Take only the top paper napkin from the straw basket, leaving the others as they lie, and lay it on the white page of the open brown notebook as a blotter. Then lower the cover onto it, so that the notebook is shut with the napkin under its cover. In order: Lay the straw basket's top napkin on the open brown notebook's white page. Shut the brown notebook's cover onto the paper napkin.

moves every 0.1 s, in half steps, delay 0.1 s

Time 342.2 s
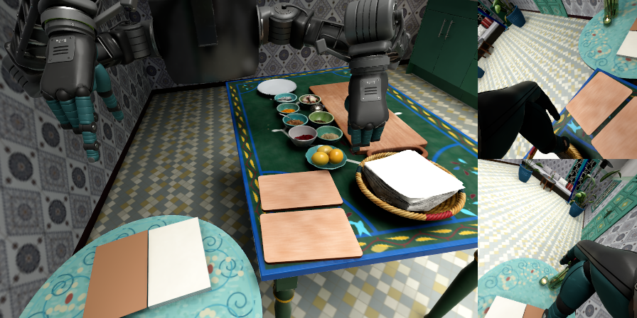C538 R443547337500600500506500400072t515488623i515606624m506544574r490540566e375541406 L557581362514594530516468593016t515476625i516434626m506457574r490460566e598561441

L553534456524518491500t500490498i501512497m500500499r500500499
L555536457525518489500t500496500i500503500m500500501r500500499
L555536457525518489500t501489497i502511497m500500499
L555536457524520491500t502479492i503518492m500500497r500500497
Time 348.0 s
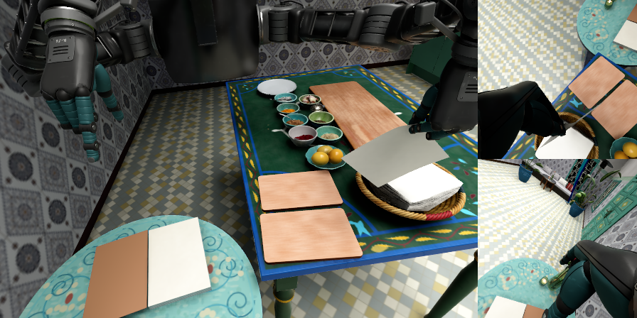C538 R443547337500600500506500400072t515488623i515606624m506544574r490540566e375541406 L577567354503579562513439578000t515460626i517447626m506456568r490459561e587543427

hold
hold
hold
hold
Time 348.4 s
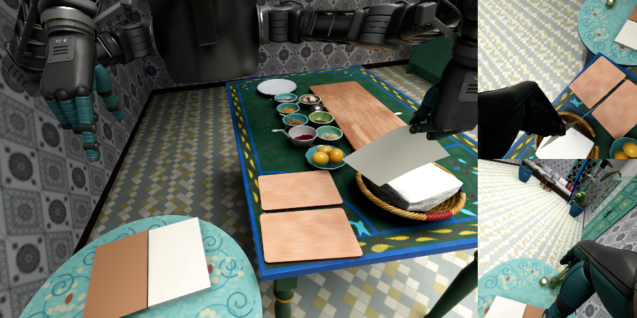C538 R443547337500600500506500400072t515488623i515606624m506544574r490540566e375541406 L577567354503579562513438578000t515460626i517447626m506456568r490459561e587542427

hold
hold
hold
hold
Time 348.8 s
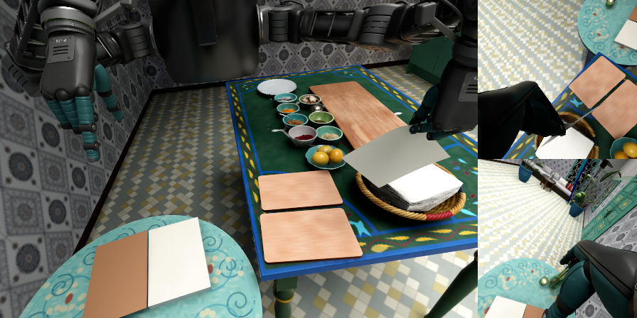C538 R443547337500600500506500400072t515488623i515606624m506544574r490540566e375541406 L577567354503579562513438578000t515460626i517447626m506456568r490459561e587542427

hold
hold
hold
hold
R494508508499504497500t500505501i500495501 L479504501500496500500e503498504
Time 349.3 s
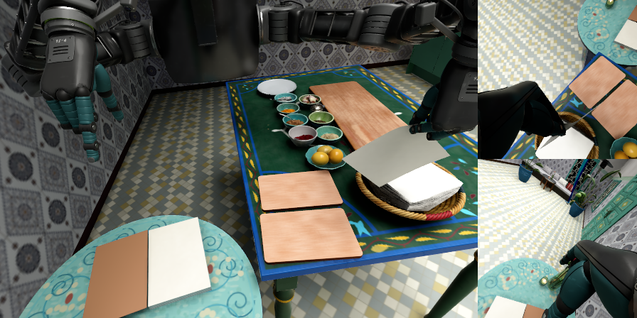C538 R443547337500600500506500400072t515488623i515606624m506544574r490540566e375541406 L577567354503579562513438578000t515460626i517447626m506456568r490459561e587543427

R486518516498510495500t500512501i500489501 L455508501498490499500e505498504
R476530524499514493500t500514501i500487501 L427512501498482499500e501504503
R473534529498516490500t500513500i500487500 L410516500498476499500e495508496
R466542535499522488500t500512500i500487500 L394520499498474499500
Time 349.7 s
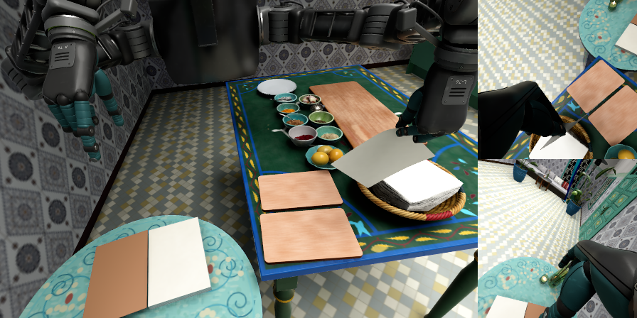C538 R441550339503600498500498400055t515499624i515594625m506544574r490540566e371544408 L569568354499579561507439579000t515460626i517447626m506456568r490459561e588542427

R461548541498526486500t500513500i500487500 L387520500498474499500
R456560548497528483500t500513500i500487500 L385522501498472499500
R453562553498530481500t500511500i500489500 L387520500496472498500
R453562553498532481500t500509500i500496500 L387520500496472498500
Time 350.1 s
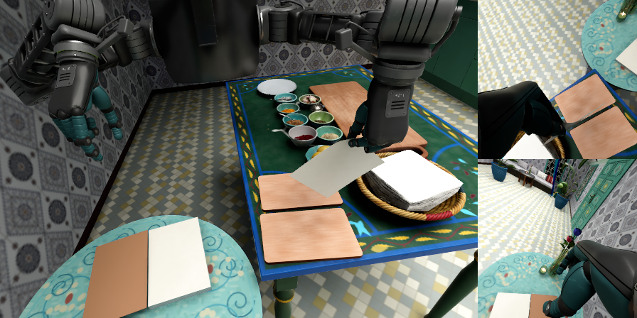C538 R433561349514599494481497402028t515516624i515576625m506544574r490540566e356553418 L544573354487580559490440579000t515460626i517447626m506456568r490459561e583546423

R453562553497532483500t500501500i500496500 L387520500498472499500e463508474
R453562553497532483500t500502500 L385520500498470499500e461504475
R453562553497530483500t500503499i500495499 L385520500496472498500
R454562551498530481500t501516496i501484496m500500498r500501498 L386520502496472498500
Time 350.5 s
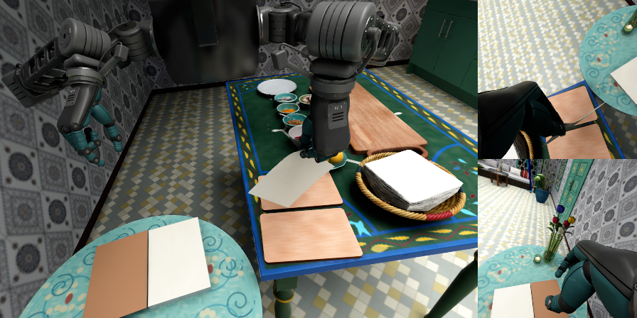C538 R424574359525596488459499409021t515521624i516571625m506544574r490540566e345558431 L520577354477581554474442577000t515460626i517447626m506456568r490459561e574548417

R455562550498532481500t500505499i500496499m500499500r500500499 L386520502498472499500
R461560546498532481500t501512498i501490498m500500498r500500498 L387520500498472499500
R468558540497532483500t499492502i499509502m500500502r500500501 L385520500496472498500
R474554532497532483500 L385520500496472500500e429500473
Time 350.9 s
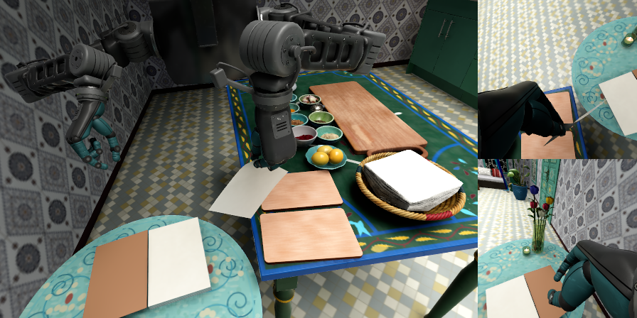C538 R416586369533592479440503420004t516533622i516560623m506543572r490540564e336559445 L497581353468582547459443571000t515460626i517447626m506456568r490459561e562550411

R478552527497532483500i499509502m500500502 L386520502496472498500
R486550520495530482500 L387520500498472499500
R492550516496530480500 L387522500498472499500e417488484
R496546509498532481500 L391524502498474499500e417482488
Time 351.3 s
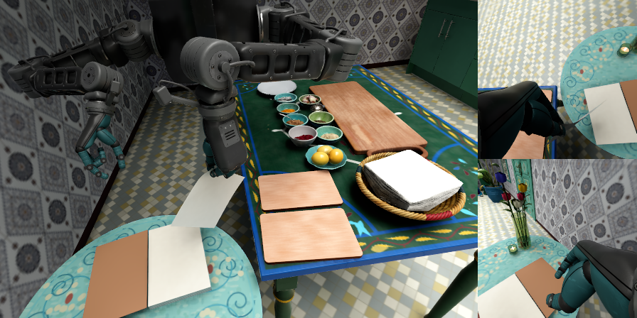C538 R412595373538587470427509433018t515524624i515570625m506543575r490541566e334559451 L476585353461583540447445564000t515460626i517447626m506456568r490459561e550550408

R498546508497532483500 L396522500496478498500e413488493
R501546507497532483500 L401526500496480498500e412500499
R500546509497532483500 L404526502497482501500
R499546506498532481500 L411530503498484499500
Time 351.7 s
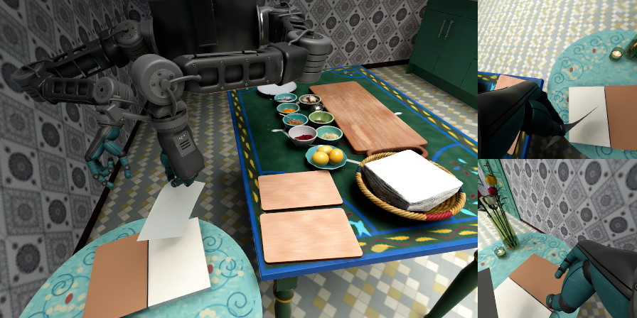C538 R412605375541581458414519452019t515523624i515570625m506543575r490541566e335563451 L452590353456584531436446554000t515460626i517447626m506456568r490459561e527548406

R501548507495532482500 L419534500498486499500
R500546509495532482500 L442536493498488499500e434476509
R500546509497530483500 L471542486498490499500e460484510
R501546507498530481500 L512548475e496502503
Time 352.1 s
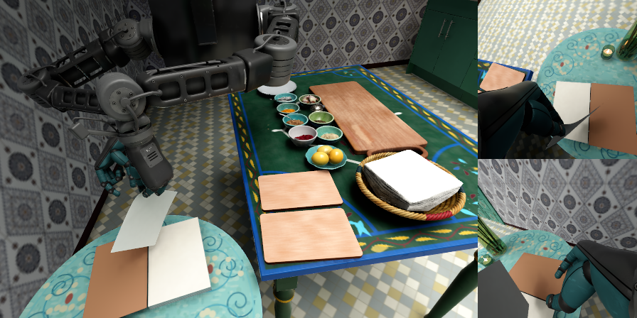C538 R411615376540574446409529472019t515523624i515570625m506543575r490541566e337569450 L437598352454585526431447549000t515460626i517447626m506456568r490459561e513546408

R504544506498532481500 L535558472499498502500
R501546507497532483500 L555564468
R503546508495532482500 L558566470
R501548507495530482500 L558570470
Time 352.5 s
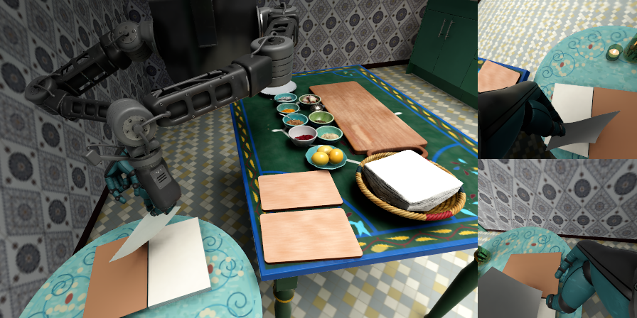C538 R412624377537568436409540491019t515523624i515570625m506543575r490541566e339576450 L445609346453585525430447548000t515460626i517447626m506456568r490459561e518552407

R502548505497530483500 L556572471
R502550501499530484500 L554576474
R504552500496528485500e518528495 L549576474
R504552497496524485500e517514488 L542578480
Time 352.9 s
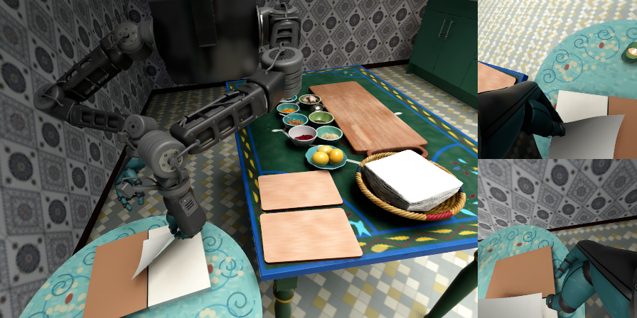C538 R412633377530562428415551509019t515523624i515570625m506543575r490541566e343582450 L456624340453585525430447548000t515460626i517447626m506456568r490459561e523560408

R503550495497522488500e514506480 L534576483
R502544492498518490500e515504478 L528572487
R504538491500514491500e514504480 L524564487
R503532493499512493500e512504484 L518550491
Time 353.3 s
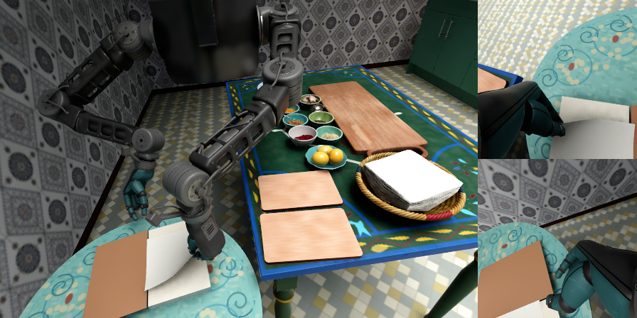C538 R412643376524558422421559519019t515523624i515570625m506543575r490541566e345583446 L463639337453585525430447548000t515460626i517447626m506456568r490459561e521566409

R503526495500508496500e509504486 L510536493
R502514496501504498500 L504516495
L501508498
hold
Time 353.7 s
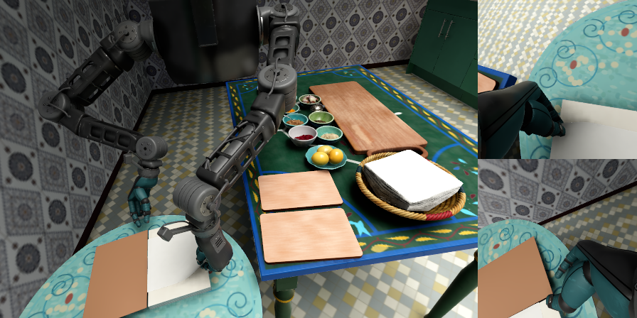C538 R413648375522557421424561523019t515523624i515570625m506543575r490541566e347584444 L465645336453585525430447548000t515460626i517447626m506456568r490459561e519569410

hold
hold
L500498500t500493498i500506498
Lt500506500i499493501m500500502r500500502
L500498500t500520499i498475501m500500505r500501504
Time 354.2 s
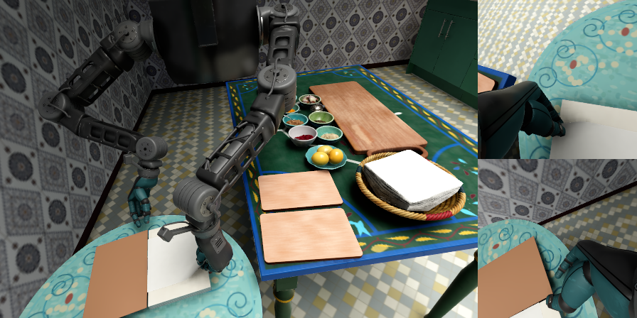C538 R413647375522558421424561523019t515523624i515570625m506543575r490541566e347584444 L465645336453585525430447548000t514461626i516447626m506456569r490459561e519569410

L500498500t501523499i499473501m500500505r500501505
Lt501519498i499478498
Lt500510499i500492498r500500501
Lm500500501
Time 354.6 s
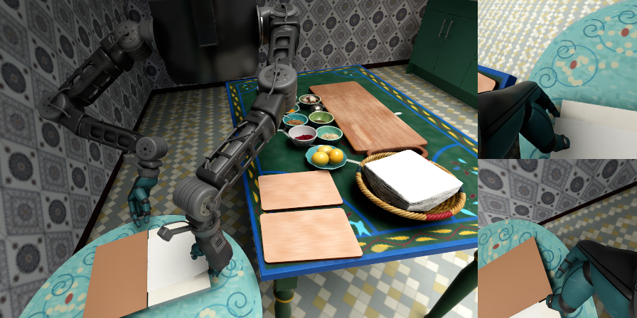C538 R413647375522558421424561523019t515523624i515570625m506543575r490541566e347584444 L465645336453585525430447548027t515482625i515422627m506457574r490460566e519568410

hold
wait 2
L501500498
L503498499
L507496494
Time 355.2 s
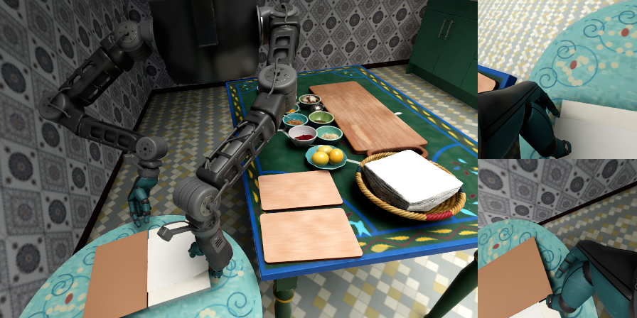C538 R413647375522558421424561523019t515523624i515570625m506543575r490541566e347584444 L465645336453585525430447548033t515486625i515420626m506457574r490460566e519568410

L517494488
L526490481
L535482477
R501506498 L542460482
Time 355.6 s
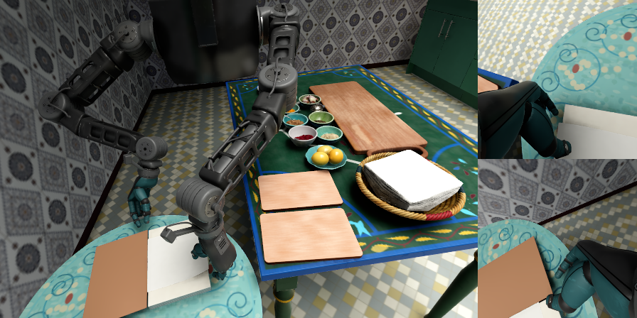C538 R413647375522558421424561523019t515523624i515570625m506543575r490541566e347584444 L469643333453585525430447548033t515486625i515420626m506457574r490460566e520567410

R503514495e504498491 L545428492
R504520491500502500500e509500486 L552406511
R506518483 L557402529
R507516481 L561414548
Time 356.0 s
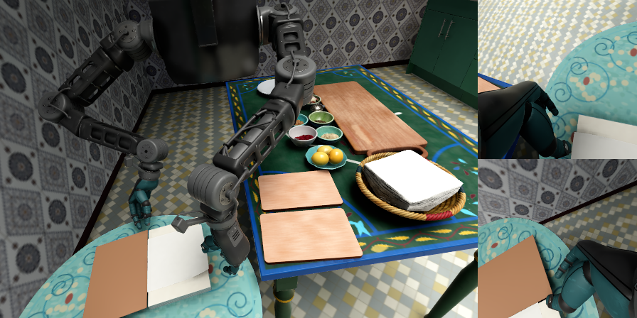C538 R413650373521558421424561524019t515523624i515570625m506543575r490541566e348584442 L478629333453585524430447548033t515486625i515420626m506457574r490460566e539560407

R507508477 L565426563
R506502478 L570440572
R505500480 L575452577e614476535
R504500486 L559468563e583480530
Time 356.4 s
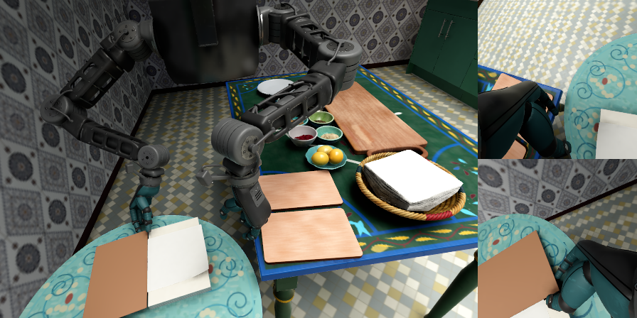C538 R414652369521558421424561524018t515523624i515569625m506543575r490541566e350585440 L490616344453585524430448548033t515486625i515420626m506457574r490460566e558556411

Ri499501500 L532486535
hold
hold
L498500499
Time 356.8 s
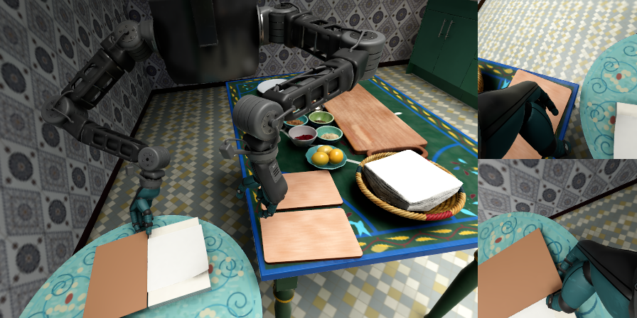C538 R415652368521558421424561524018t515523624i515569625m506543575r490541566e351586439 L498611352453585524430447548033t515486625i515420626m506457574r490460566e569553415

R502500501499500502500i500502500
R504500502497496512500e507488479
R504498502494494522500e516468452
R503494499494492528500e523454436
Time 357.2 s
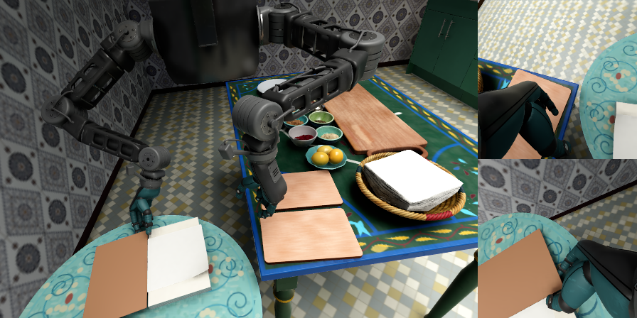C538 R415652368520558421422559523019t515523624i515570625m506543575r490541566e351585438 L497611352453585525430447548033t515486625i515420626m506457574r490460566e569553415

R503492499493492530500i500500501e530456437
R502494501495490531500i500499500e533464443
R502494501495490531500i500498500e534470450
R502494501496490531500i500497499e536476455
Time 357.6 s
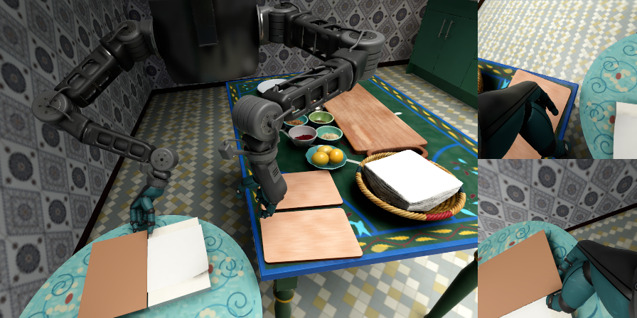C538 R415651368513557419410540514020t515523624i515572626m506543574r490541566e358575423 L497612352453585525430447548033t515486625i515420626m506457574r490460566e569553415

R502490501496490531500i500497500e536480461
R500488500498490532500e533482467
R496484498498490532500e529482471
R496478498499488530500e524480476
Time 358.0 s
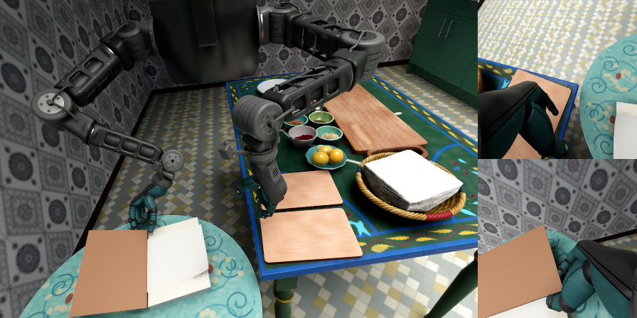C538 R415649368506557418402520507019t515523624i515571626m506543574r490541566e365571416 L497611352453585525430447548033t515486625i515420626m506457574r490460566e569553415

R498474499501488531500e522478477
R501468498504488530500i501498499e525470474
R503468499503488528500e528466473
R503476499502492519500e520472481
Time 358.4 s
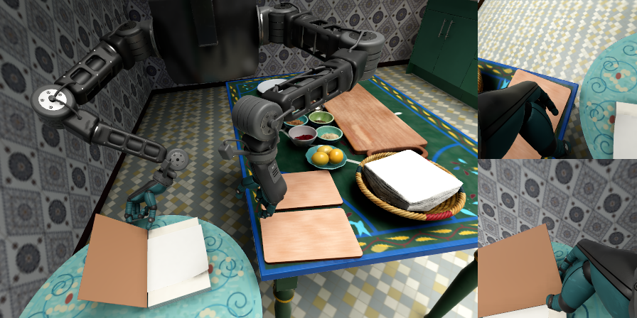C538 R415643368501559419400499498018t515523624i515569625m506543574r490541566e370565412 L497611352453585525430447548033t515486625i515420626m506457574r490460566e569553415

Ri500501500
hold
hold
Ri499501500
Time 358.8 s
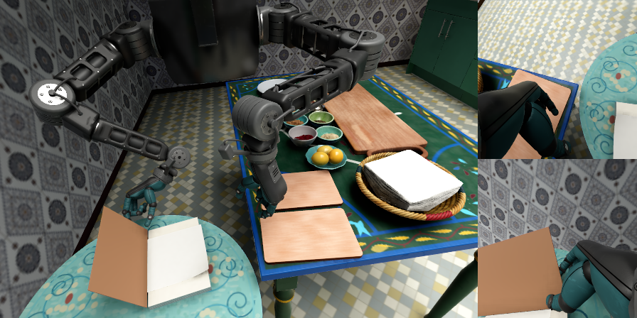C538 R415641368499560420400493496019t515523624i516570625m506543574r490541566e371564410 L497611352453585525430447548033t515486625i515420626m506457574r490460566e569553415

hold
R504490500501496507500e511488492
R508474502502492519500e525466479
R517462501505488527500e540452470
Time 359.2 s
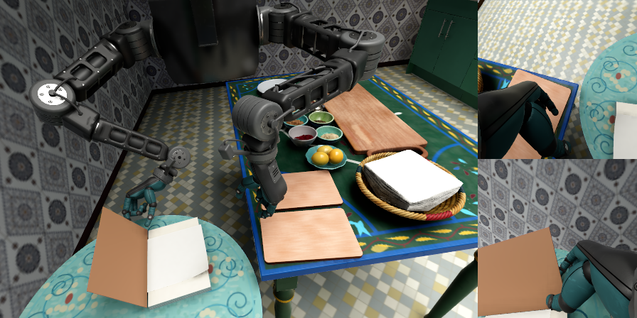C538 R415640368499560420401490494019t515523624i515571625m506543574r490541566e373561409 L497611352453585525430447548033t515486625i515420626m506457574r490460566e569553415

R524458505506486529500e547448469
R533462509508484530500e558450470
R539466511508484530500e566452471
R545472512509484528500e574458475
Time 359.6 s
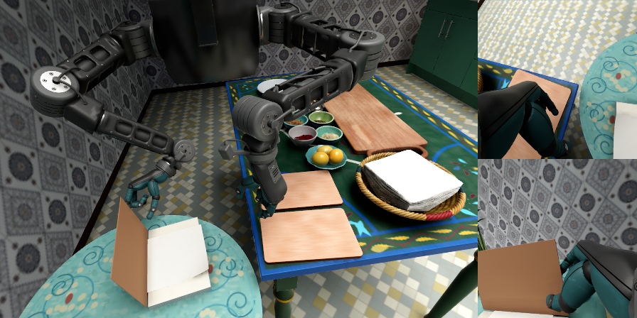C538 R420632370494563422406470483019t515523624i515571625m506543574r490541566e384551403 L497611352453585525430447548033t515486625i515420626m506457574r490460566e569553415

R548480511509482528500e581460478
R550488510509482528500e576472483
R551496508510482527500e567484489
R551508508512482526500
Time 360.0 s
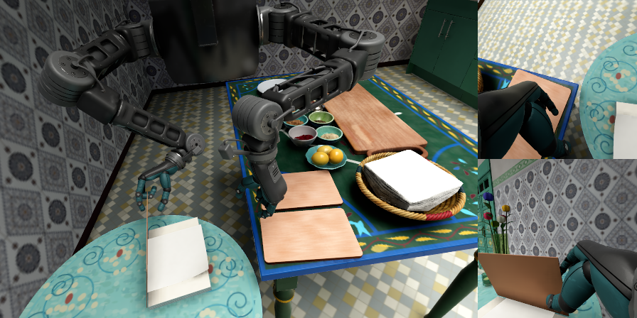C538 R428629372492566425415456471019t515523624i515571625m506543574r490541566e396546400 L497611352453585525430447548033t515486625i515420626m506457574r490460566e569553415

R548514507512480526500
R544522505512478526500
R539528503515478525500
R532534502515478525500
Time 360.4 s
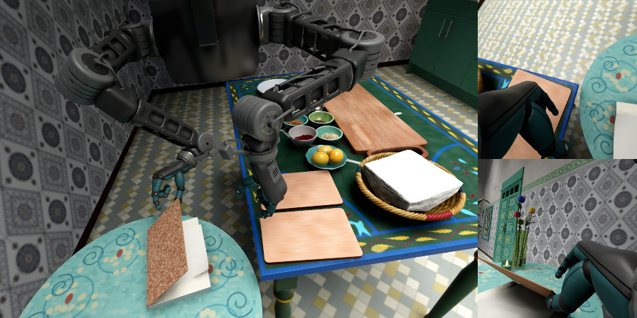C538 R438631373489570429430445456019t515523624i515571625m506543574r490541566e408546399 L497611352453585525430447548033t515486625i515420626m506457574r490460566e569553415

R524536500516476523500e532506502
R521536499516474523500e508516502
R517536497517474521500e487524500
R514534498517474521500e478526501
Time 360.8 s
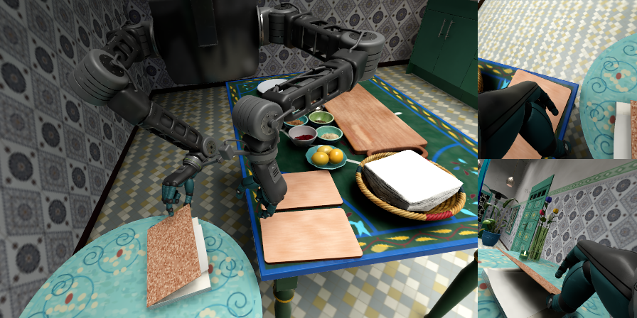C538 R444640374488576436451440437019t515523624i515571625m506543574r490541566e413549399 L497611352453585525430447548033t515486625i515420626m506457574r490460566e569553415

R512534497518474519500e471518500
R506526501513480515500e478514501
R499514506e487510500
R498504514502496501500e491506500
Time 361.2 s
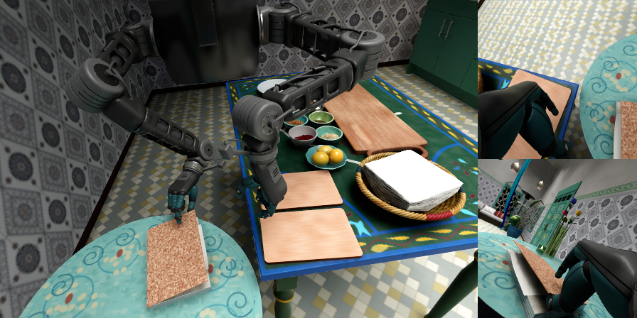C538 R446646374488581442469442425019t515523624i515571625m506543574r490541566e409552399 L497611352453585525430447548033t515486625i515420626m506457574r490460566e569553415

R496502518
R494498522
R492494527
R492478532
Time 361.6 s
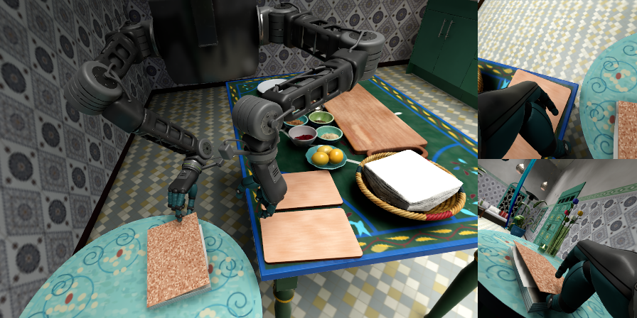C538 R445646378489581442469442424019t515523624i515571625m506543574r490541566e408553399 L497611352453585525430447548033t515486625i515420626m506457574r490460566e569553415

R491456533
R491432529
R493414525e471444500 Le500502500
R494414517
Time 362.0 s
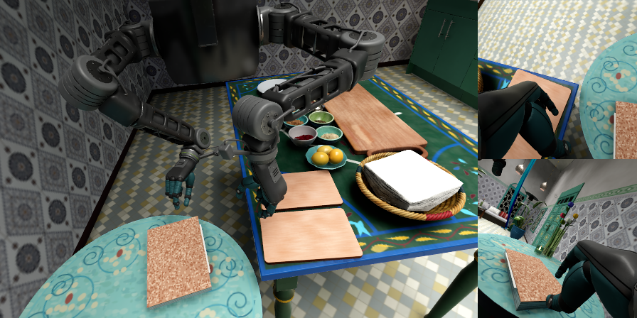C538 R444638383489581442469442425019t515523624i515571625m506543574r490541566e406548399 L497611352453585525430447548033t515486625i515420626m506457574r490460566e569553415

R498422510
R498448504
R500474500
hold
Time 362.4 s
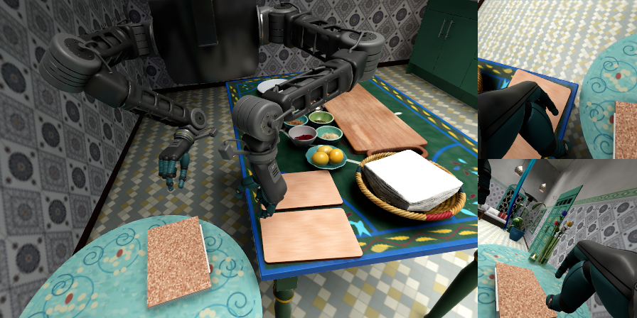C538 R443622386489581442469442424019t515523624i515571625m506543574r490541566e401536400 L497611352453585525430447548033t515486625i515420626m506457574r490460566e569553415

hold
hold
hold
hold
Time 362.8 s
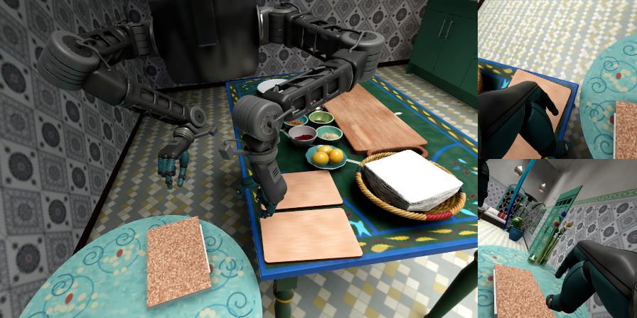C538 R443622386489581442469442425019t515523624i515571625m506543574r490541566e401536400 L497611352453585525430447548033t515486625i515420626m506457574r490460566e569553415

hold
hold
hold
hold
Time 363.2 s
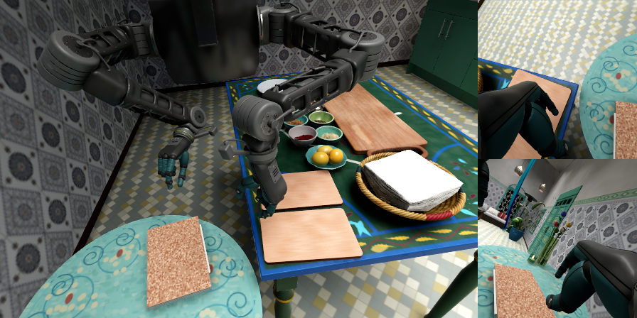C538 R443622386489581442469442425019t515523624i515571625m506543574r490541566e401536400 L497611352453585525430447548033t515486625i515420626m506457574r490460566e569553415

done
